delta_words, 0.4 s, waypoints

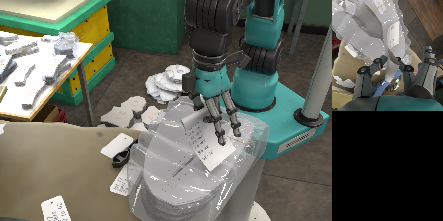R 75 436 503, 0 100 0, 56 0 -83, 0, tips 0 -9 121, 19 74 117, 0 5 122, -19 74 117. Camera 1601, 0 64 77, 100 0 0

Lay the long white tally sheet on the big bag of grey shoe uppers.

R left 33 down 43 away 67 tipaway 0t500504499i500498501m500494497r500498501
